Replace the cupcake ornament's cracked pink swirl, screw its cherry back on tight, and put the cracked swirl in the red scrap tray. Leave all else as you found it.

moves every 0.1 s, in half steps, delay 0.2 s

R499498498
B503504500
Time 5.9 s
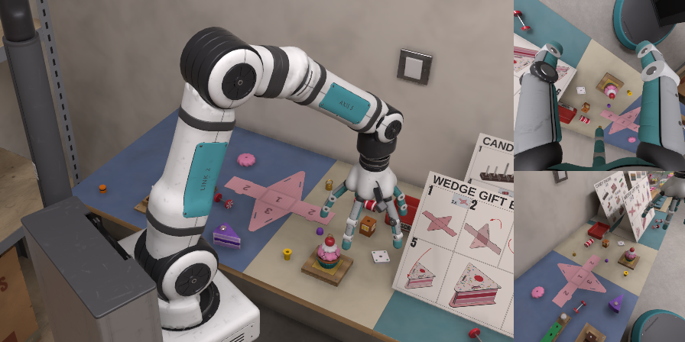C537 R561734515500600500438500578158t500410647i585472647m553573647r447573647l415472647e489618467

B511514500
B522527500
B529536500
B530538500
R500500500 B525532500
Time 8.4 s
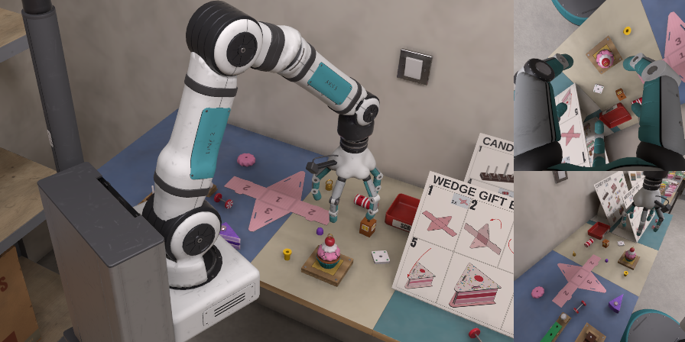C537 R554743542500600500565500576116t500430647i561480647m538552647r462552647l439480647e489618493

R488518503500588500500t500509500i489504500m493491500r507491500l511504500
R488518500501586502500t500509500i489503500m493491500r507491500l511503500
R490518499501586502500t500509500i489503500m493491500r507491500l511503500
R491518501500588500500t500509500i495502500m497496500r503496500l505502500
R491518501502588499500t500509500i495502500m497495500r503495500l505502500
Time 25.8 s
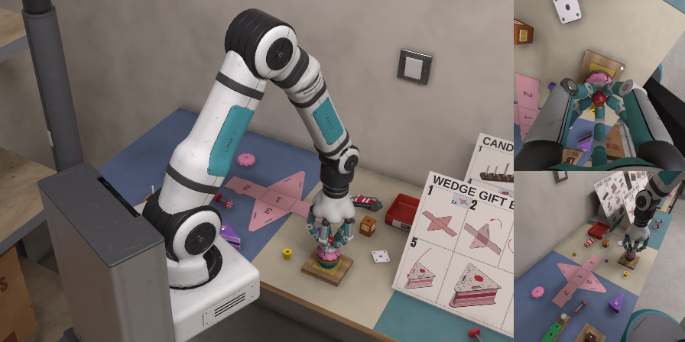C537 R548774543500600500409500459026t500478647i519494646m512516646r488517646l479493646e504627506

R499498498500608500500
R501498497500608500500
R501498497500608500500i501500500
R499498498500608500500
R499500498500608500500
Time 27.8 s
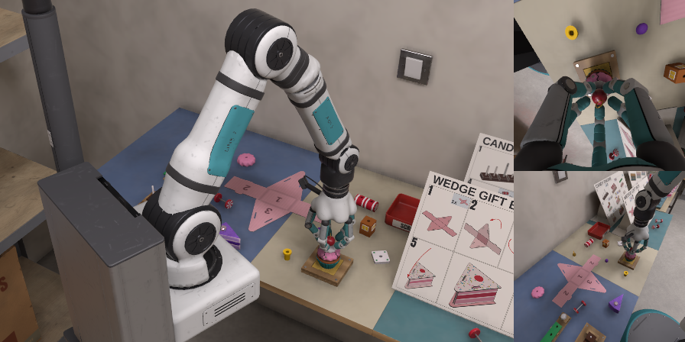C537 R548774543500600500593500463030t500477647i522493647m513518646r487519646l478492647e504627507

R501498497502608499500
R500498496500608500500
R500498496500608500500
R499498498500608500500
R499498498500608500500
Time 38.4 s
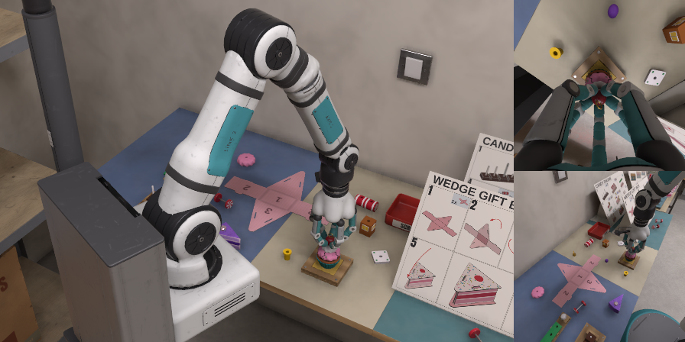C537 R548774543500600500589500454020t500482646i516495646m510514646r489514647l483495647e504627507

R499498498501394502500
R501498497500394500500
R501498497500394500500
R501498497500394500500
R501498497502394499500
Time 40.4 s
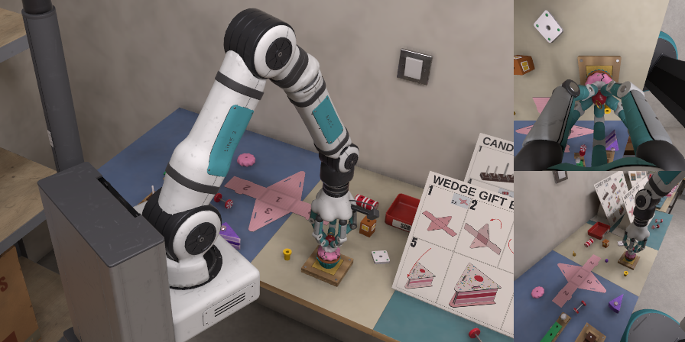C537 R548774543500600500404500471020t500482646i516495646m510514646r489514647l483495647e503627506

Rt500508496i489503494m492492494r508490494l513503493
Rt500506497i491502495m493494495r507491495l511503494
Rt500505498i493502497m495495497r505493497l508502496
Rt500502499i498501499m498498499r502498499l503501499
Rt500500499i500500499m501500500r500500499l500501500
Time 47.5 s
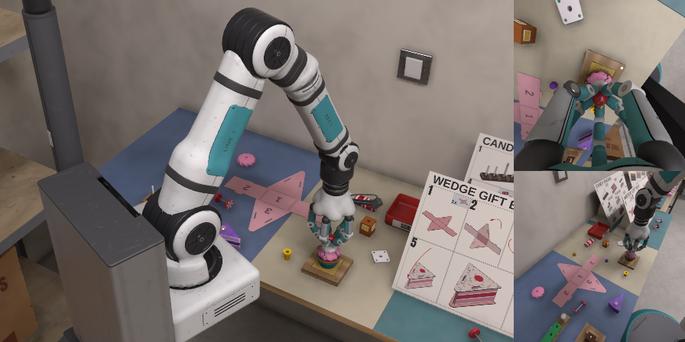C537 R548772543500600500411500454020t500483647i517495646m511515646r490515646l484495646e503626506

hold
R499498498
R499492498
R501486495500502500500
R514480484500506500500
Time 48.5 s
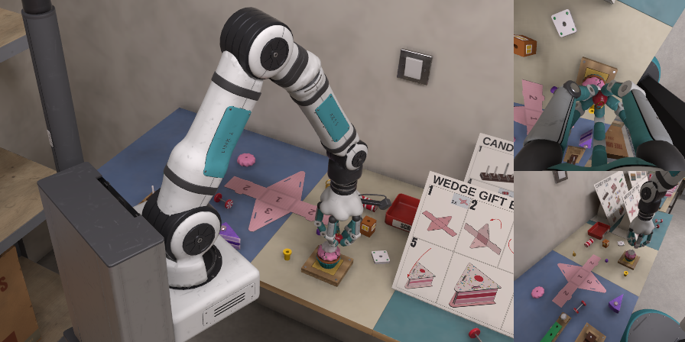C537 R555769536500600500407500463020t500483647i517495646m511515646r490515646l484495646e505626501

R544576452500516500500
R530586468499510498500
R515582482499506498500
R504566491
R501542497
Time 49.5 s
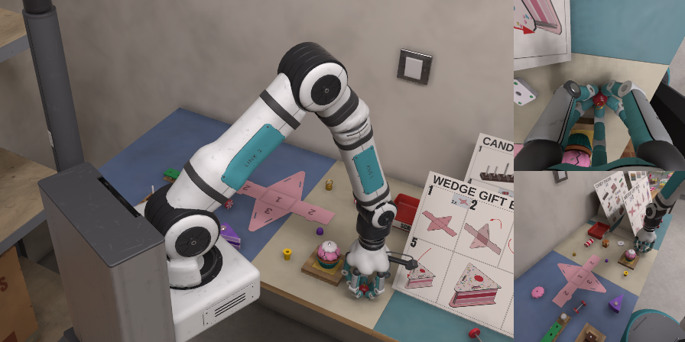C537 R568795523500600500402500478020t500483647i517495646m511515646r489515646l484495646e526642504

hold
Rt500508497i489502495m493491495r507492495l508503496
Rt500503499i496501499m498497499r502497499l503501499
Rt500499500i501500500m500501500r500501500l499500500
R499500498
Rt500499499m500500499r500501499
Ri501500499m500500499r499501499l499500499
Rt500497500i503499500m502502500r498502500l497499500
R499496498t500492500i507497500m504506500r496505500l493498500
R499478498t500490500i509496500m506509500r495507500l490497500
R499456498t500489499i510496500m507510500r494509500l489496500
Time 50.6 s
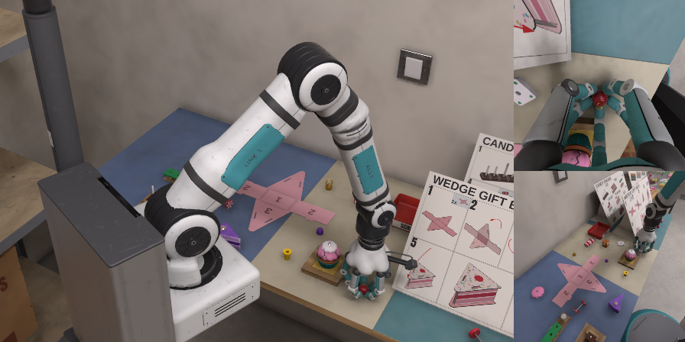C537 R568795523500600500402500478029t500478647i522494646m513518646r487518646l480493646e526641504

R497436502t500490499i511496500m507510500r493509500l488496500
R491426508t500490500i511496500m507509500r493510500l489496500
R478422521t500489500i512496500m507509500r493510500l489496500
R464428534500500500500t500490500i510497500m506508500r494508500l490497500
R450444549t500494500i506498500m503505500
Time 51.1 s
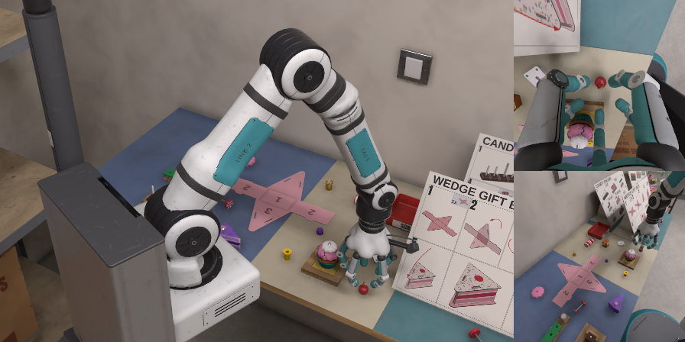C537 R566779525500600500402500478063t500461646i537488646m523532646r477531646l463488646e515631500

R442466559
R439488561
R443504556
R457520540
R474530523
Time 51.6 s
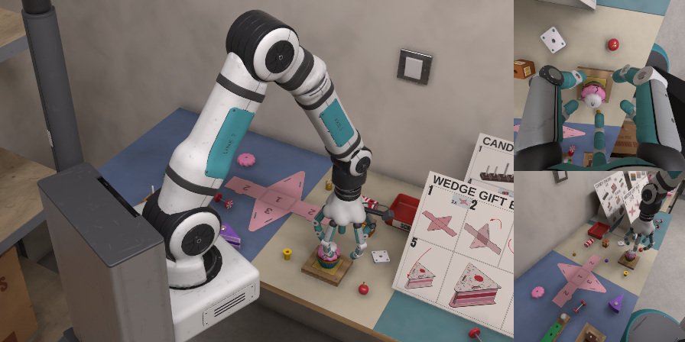C537 R551772540500600499402500478074t500455646i543486646m526537646r474536646l456486646e504626504

R491524508
R497512499
R500504496
hold
hold
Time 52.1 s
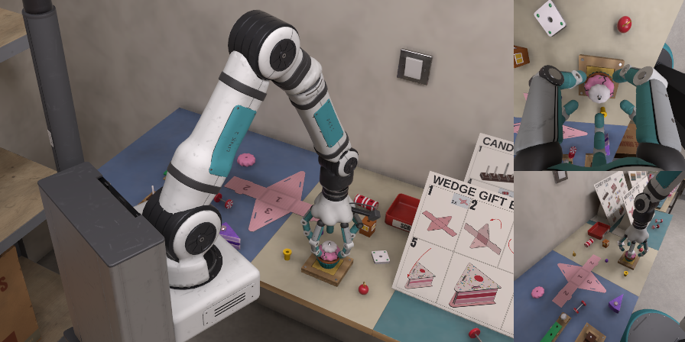C537 R548777543500600500402500478074t500455646i543486646m526537646r474536646l456486646e505629508

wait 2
R499510498t500503500i497501500m499498500r502498500l502501500
R500522500t500504500i496502500m498496500r503496500l504501500
R500524500t500504500
R499518498t500504500i496501500m498496500r502496500l504501500
R501512497t500504500i496501500m498497500r502496500l504501500
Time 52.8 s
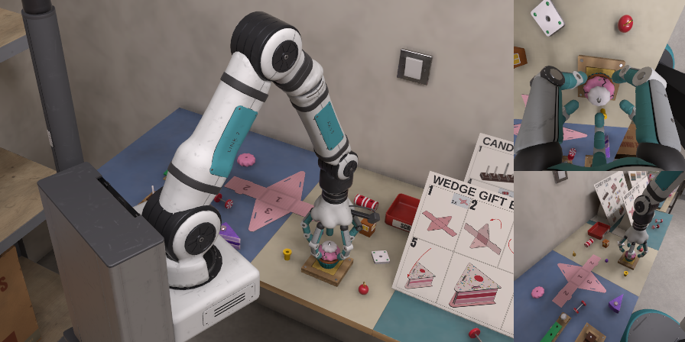C537 R548781544500600500402500478067t500459646i540487646m525534646r476533646l459487646e508631510

R500508496t500504500i496501500m497497500r503496500
R501504497t500504500i496501500m497497500r503497500l503501500
R499500498t500504500i496501500m498497500r503497500l503501500
Rt500504500i496501500m498497500r503497500l503501500
Rt500504500i496501500m498497500r503496500l503501500
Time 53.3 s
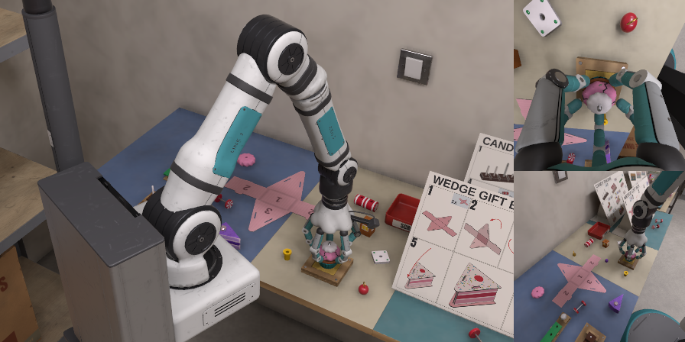C537 R548783543500600500402500478055t500465646i535489646m521530646r479529646l464488646e509632511

Rt500499500i501500500m498497500r499500500l503501500
Ri501500500m500501500l503501501
Rl503501501
Rm500499500r501499500l499500500
Rt500504499i495502498m497495498r504495498l504501498
Rt500507498i490503497m494491497r507491497l508503497
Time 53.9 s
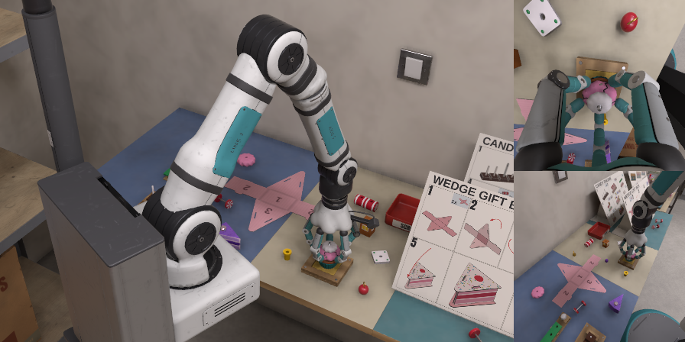C537 R548783544500600500402500478054t500465646i534489647m520528646r479528647l467489647e509632511

R501496497t500509497i487504495m492489495r508489495l511504495
R501484497i488504496m493490496l511504496
R499470498
R498462497r507491496l510504496
R499460498
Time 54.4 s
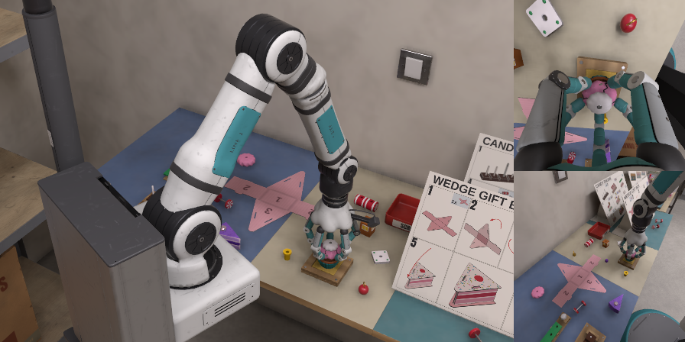C537 R548779544500600500402500478050t500467646i533489646m519526646r481526646l469490646e507630510

R501460497
R497462499
R489468509
R478476525
R462486549
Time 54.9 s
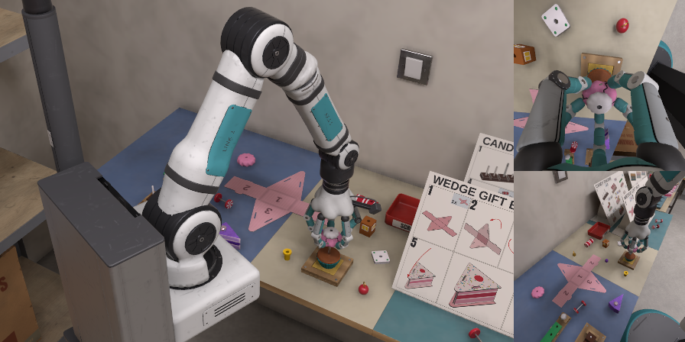C537 R547770544500600500402500478050t500467646i533489646m519526646r481526646l469490646e501626505

R447496567
R443508575
R443518575
R446536568
R452552560
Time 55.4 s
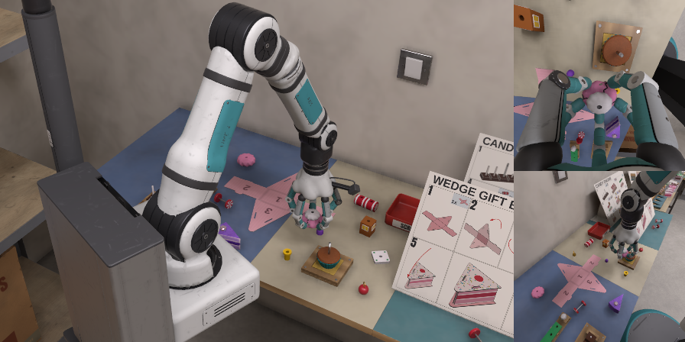C537 R533772564500600499402500478050t500467646i533489646m519526646r481526646l469490646e496627513

R464570545
R475580532
R486576516
R493560504
R499538498
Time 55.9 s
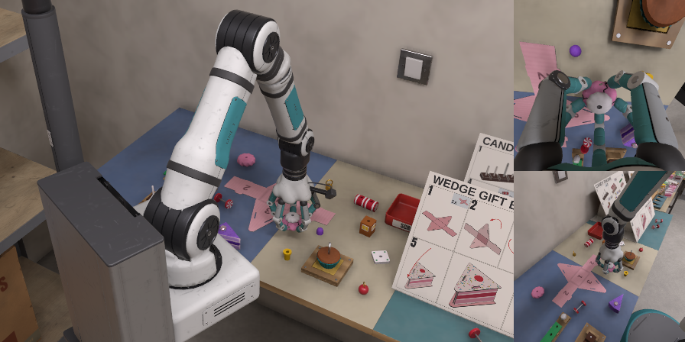C537 R526789574500600499402500478050t500467646i533489646m519526646r481526646l469490646e499638529

R501522497
R501508497
hold
Rr506490496
hold
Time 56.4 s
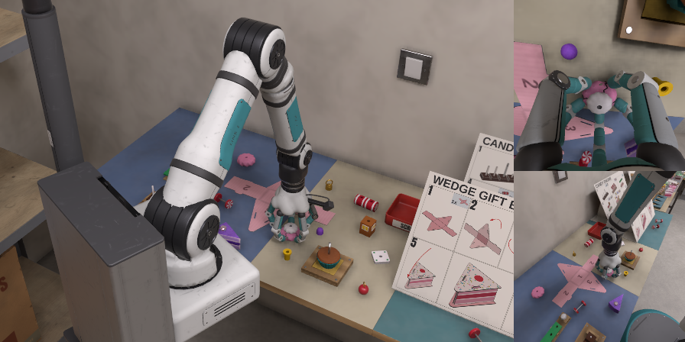C537 R526795574500600500402500478050t500467646i532489646m519526646r481526646l469490646e501642533

Rt500506498i492503497m495493497r505492497l507503497
Rt500502499i497501499m498498499r502498499l502501499
Rt500499500i501500500m501500500r500501500l499500500
Rm501500500
Rt500499500i501500500m501501500r500501500
Rt500499500i501500500r499501500l499500500
Rt500497500i503499500m502502500r498502500l497499500
Rt500493500i506498500m504506500r495506500l493498500
R499496498t500491500i508497500m505508500r494508500l491497500
R499480498
R499458498
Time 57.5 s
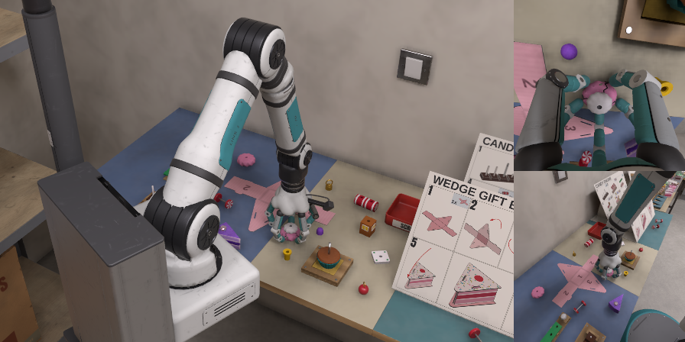C537 R526795574500600500402500478063t500460646i538488646m523531646r477531646l463488646e501642533

R497432502m501502500
R495414510
R488410533
R478418556
R470438577500500500500
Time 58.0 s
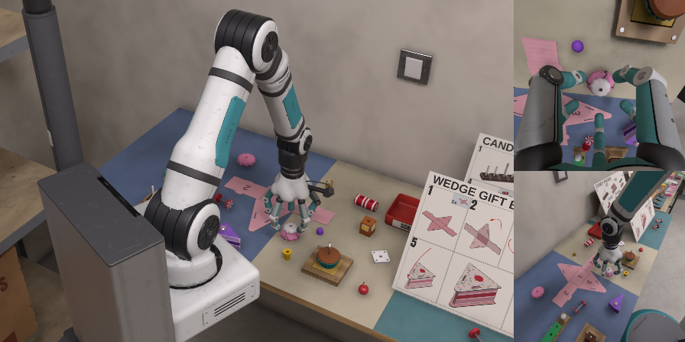C537 R525780576500600500402500479074t500455646i543486646m526536646r473536647l458486646e495633524

R465460589
R463480597
R461492601
R461496601
R460498599
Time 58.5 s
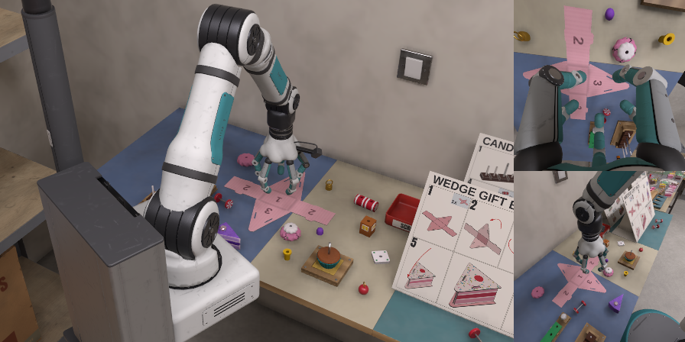C537 R516768599500600500402500478074t500455646i543486646m526537646r473536647l458486646e489636532

R460498599
R460498599
R461498601
R463500600
R462508598
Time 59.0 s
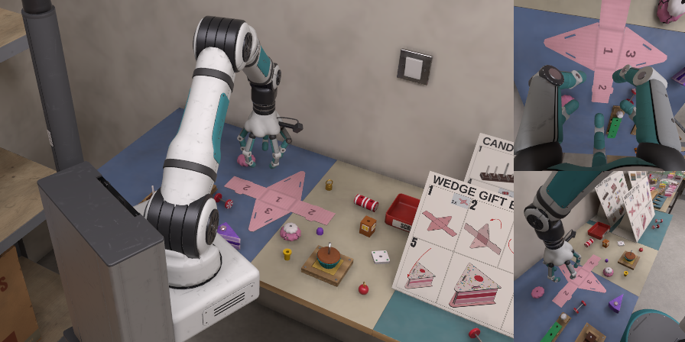C537 R506768627500600499402500478074t500455646i543486646m526537646r473536647l458486646e485650546

R463522593
R467548581
R474570565
R486578539
R493570516
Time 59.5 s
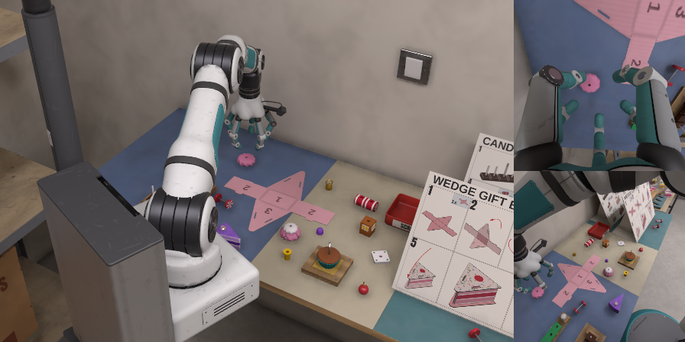C537 R496776651500600499402500478074t500455646i543486646m526537646r473536647l458486646e481675560

R499544503
R499518498
hold
hold
R501498497
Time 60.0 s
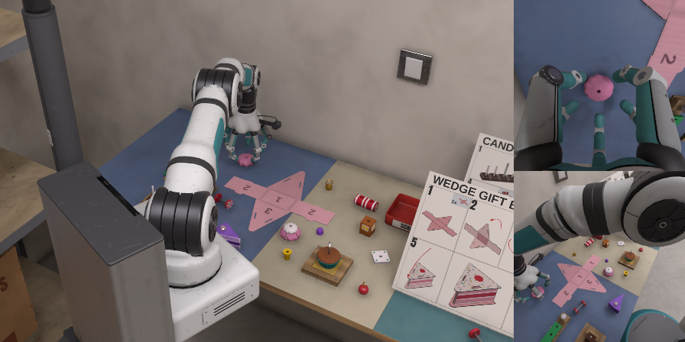C537 R495789656500600500402500478074t500455646i543486646m526537646r473536647l458486646e481684563

hold
hold
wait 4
R500496496
hold
hold
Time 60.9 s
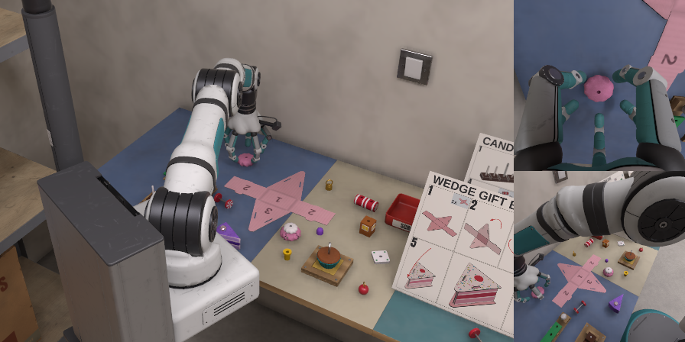C537 R495789655500600500402500478074t500455646i543486646m526537646r473536647l458486646e481684563

hold
R499508498t500501500i499500500m500499500r501499500
R500520500t500504500i496501500m498496500r503496500l504501500
R500524500
R501518497t500504500i496502500m498497500r503496500
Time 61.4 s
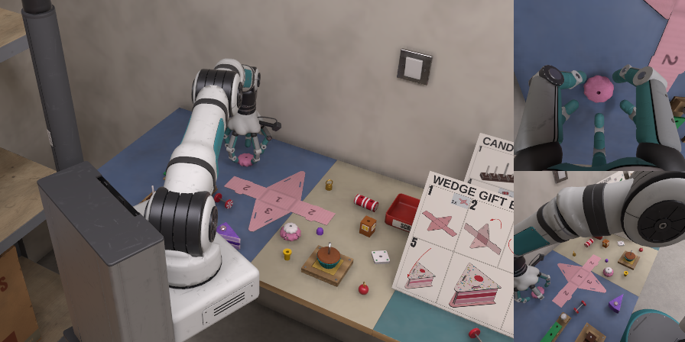C537 R495791656500600500402500478072t500457646i542486646m526536646r474535647l458486646e481686563

R501512497t500504500i496502500m497497500r503496500l503501500
R501506497t500504500i496501500m497497500r503496500l503502500
Rt500504500i496501500m498497500r503496500l503501500
R500500496t500504500i496501500m498497500r503496500l503501500
Rt500504500i496501500m498497500r503496500l503501500
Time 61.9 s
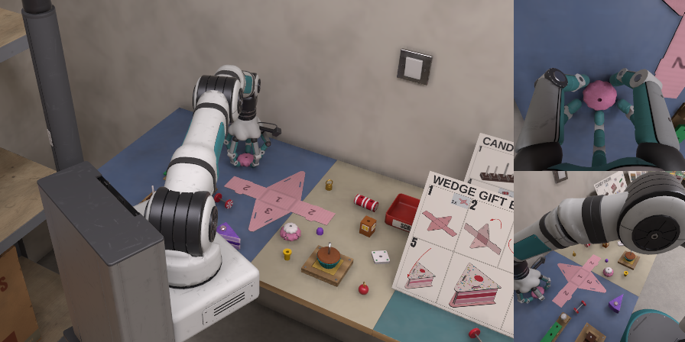C537 R495795656500600500402500478058t500463646i536488646m522531646r479529646l463488646e481689564

Rt500504500i496501500m498497500r503496500l503501500
Rt500499501i496501501m498497501r501500500l503501501
Ri501500500m500499500l503501500
Rm501501500l504501501
Rt500503499i496502499m498497499r502497499l502501499
Rt500506497i491503497m495493497r505493497l506502497
Rt500509496i486505495m492489495r508489495l510503495
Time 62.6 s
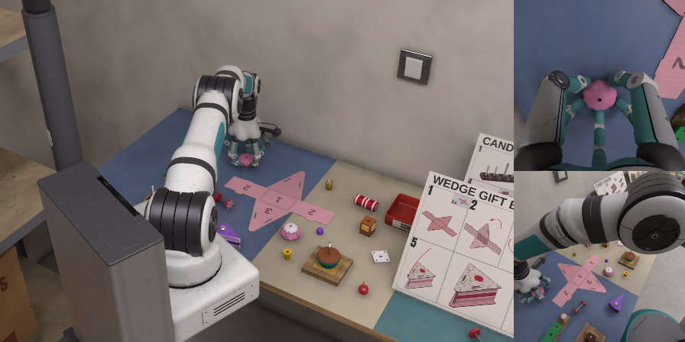C537 R495795656500600500402500478054t500465647i534489647m521528647r480527647l468489647e481689564

R499496498t500509497i486505495m492489495r508489495l512504495
R499490498l511504496
R500482496
R500458493
R504432488l511503496
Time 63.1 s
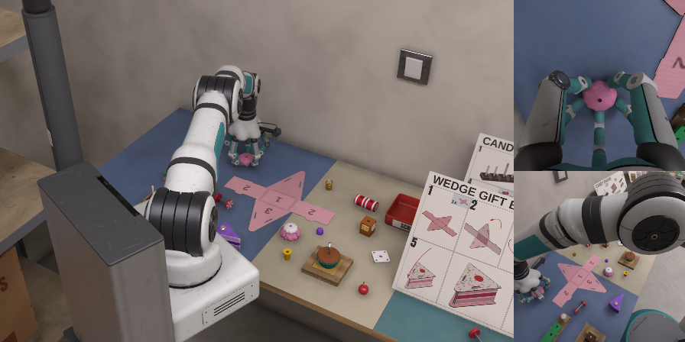C537 R495794656500600500402500478050t500467646i532490646m519527646r481526646l469490646e481688564

R510412475
R519410458
R528420438
R536438422
R541458410
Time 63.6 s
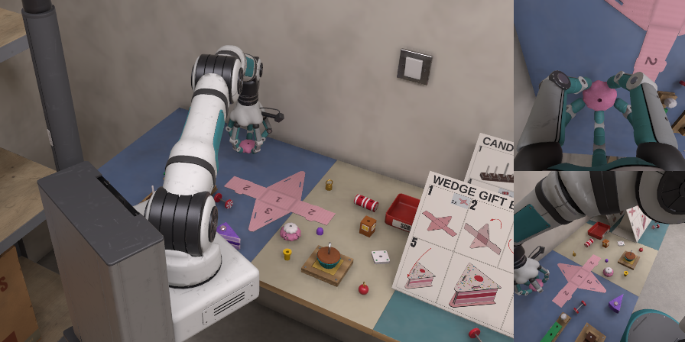C537 R498775650500600501402500478050t500467646i532490646m519527646r481526646l469490646e483666556

R544476403
R545490400
R547496401
R547498401
R545498400
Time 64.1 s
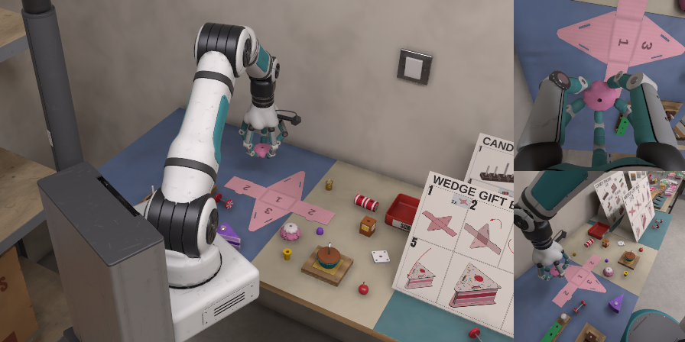C537 R510768625500600501402500478050t500467646i532490646m519527646r481526646l469490646e487646542

R545498400
R545498400
R546498399
R546498399
R546498402
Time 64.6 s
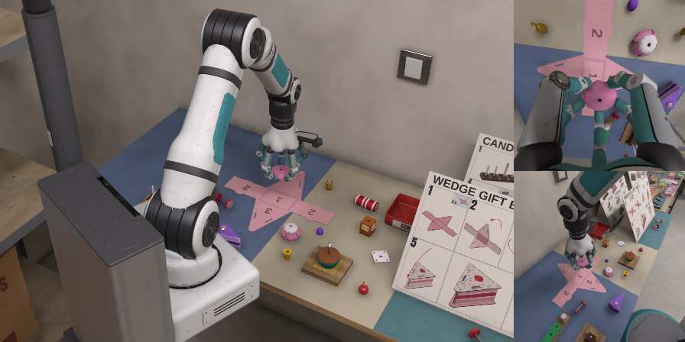C537 R522768599500600501402500478050t500467646i532490646m519527646r481526646l469490646e492635529

R546498402m494489496r509490495l510503497
R545498400
R545498400
R545498400
R546498402
